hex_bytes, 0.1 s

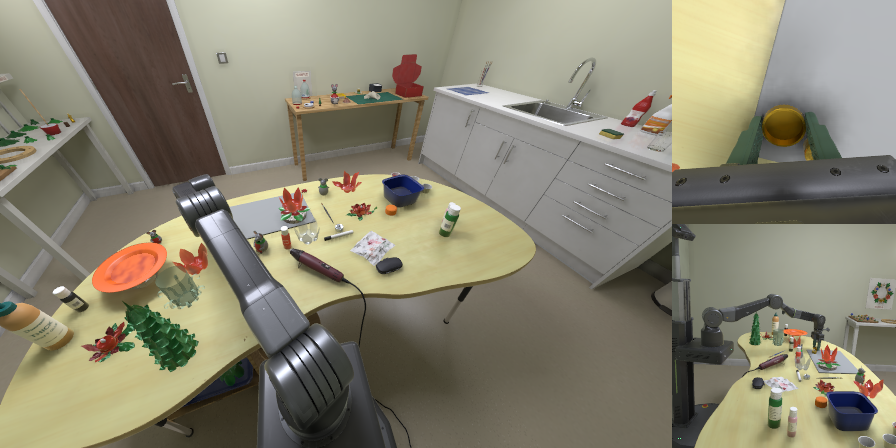R -497 705 759, 0 100 0, 71 0 71, 44. Base. Camera 738, 0 66 75, 100 0 0

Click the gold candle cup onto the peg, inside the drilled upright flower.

800800800800800800B02800800800
